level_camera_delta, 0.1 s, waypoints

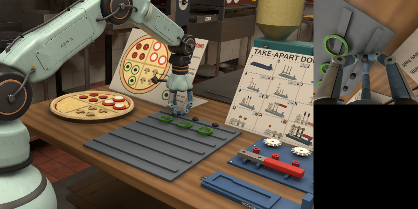R 92 473 1286, 0 100 1, 65 -1 76, 15, tips 0 -16 146, 12 8 145, -13 9 146. Base. Camera 500, 1 33 94, 100 -3 0

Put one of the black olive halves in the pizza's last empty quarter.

R498494500500500500487t500508498i493495498m506495498 B500499500
